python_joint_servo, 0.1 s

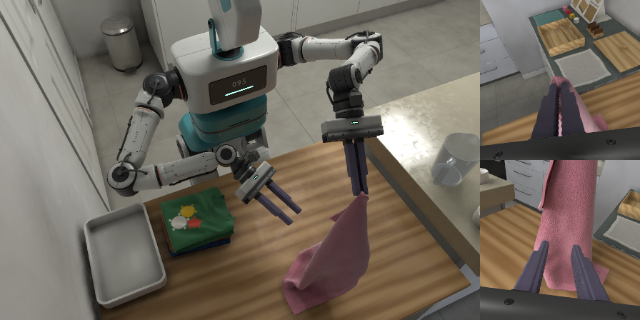R joints 70 41 -79 124 -164 59 68, 564 -30 989, 82 42 -38, 46 -89 0, 36. L joints 117 23 -89 75 -102 63 41, 688 52 1227, 78 -25 -57, -31 -95 0, 5. Torso joints 318. Base. Camera 1021 -394 1952, -57 26 -78, 43 90 -2
right.servo_j([1.218, 0.721, -1.384, 2.159, -2.860, 1.028, 1.188])
right.gripper.move(0.036)
left.servo_j([2.047, 0.394, -1.550, 1.304, -1.787, 1.105, 0.714])
left.gripper.move(0.005)
torso.move(0.318)
base.move(0.000, 0.000, 0.000)

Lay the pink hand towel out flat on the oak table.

right.servo_j([1.242, 0.697, -1.403, 2.147, -2.862, 1.047, 1.209])
left.servo_j([2.047, 0.396, -1.550, 1.305, -1.787, 1.104, 0.714])
left.gripper.move(0.007)
